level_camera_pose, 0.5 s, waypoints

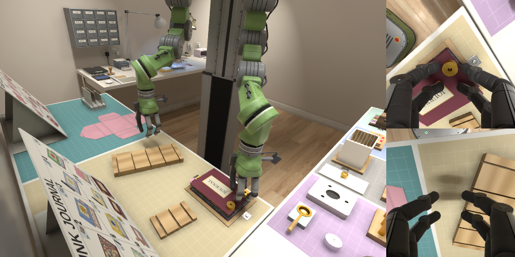R -161 444 750, 0 100 0, 62 0 -78, 34, tips 18 -25 147, 18 25 147, -18 25 146, -18 -25 147. L 165 469 458, 0 100 0, 5 0 -100, 31, tips 18 23 147, 18 -24 147, -18 -18 146, -18 18 146. Base. Camera 518, 2 49 87, 100 -5 0
R460611438500600500562500422034t500500500i500500500m500500500r500500500 L541617364500600500505500400031t500500500i500500500m500500500r500500500 B500500500

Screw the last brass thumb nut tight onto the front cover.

R460611437500600500562500422034t500499500i500500499r500501500 L544617361500600500593500463034t500502500i500499499m500494501r500506501
